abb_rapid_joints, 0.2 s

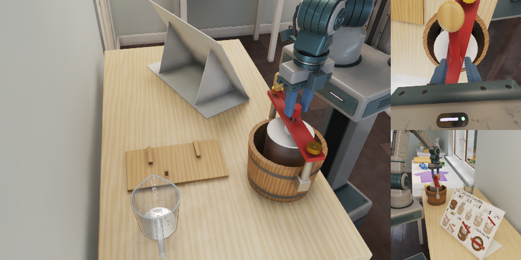R joints -51 19 -24 119 11 44 113, 423 214 245, 0 0 -100, -100 5 0, 34. Torso joints 596. Base. Camera 927 646 724, -36 -66 -66, -88 48 0
MoveAbsJ [-50.7,19.1,-23.6,118.7,10.7,44.1,113.3], vmax, fine, tool0;
g_MoveTo 34.1;
Set_torso [595.6];
Set_base [0.0,0.0,0.0];

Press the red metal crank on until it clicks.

MoveAbsJ [-51.3,17.7,-24.1,117.7,9.7,46.3,114.2], vmax, fine, tool0;
